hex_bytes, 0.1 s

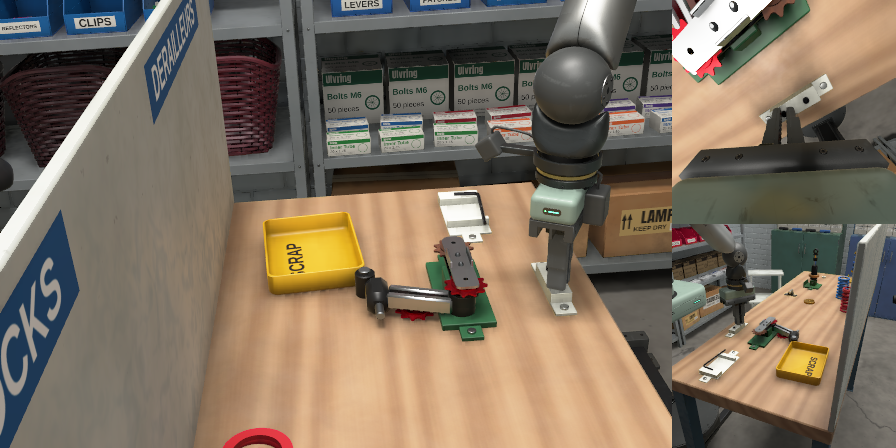R 223 500 820, 0 100 0, 45 0 89, 7. Camera 529, -3 46 89, 100 6 0

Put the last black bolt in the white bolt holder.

800800800800800800FFF
